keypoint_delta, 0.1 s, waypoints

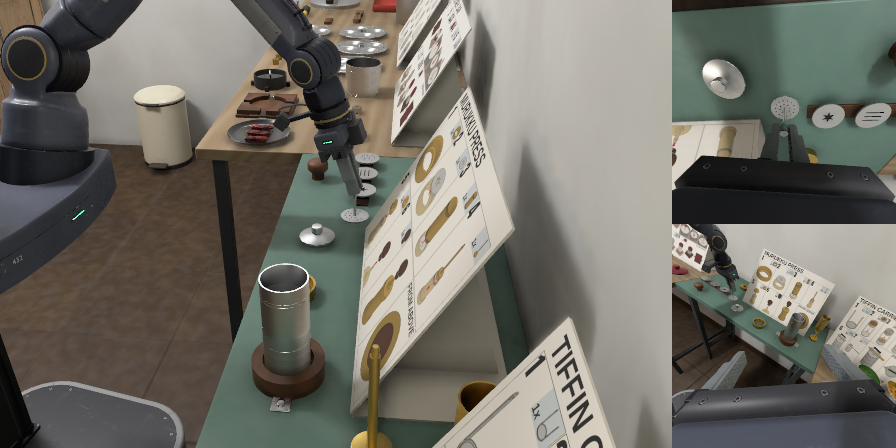R -378 284 574, 87 44 20, 38 -37 -84, 110. L 32 503 985, 30 95 -8, 24 0 97, 12. Base. Camera 567, 0 51 86, 100 0 0

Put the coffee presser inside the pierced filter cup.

R500500500 L500470489497500491503500513 B500500500
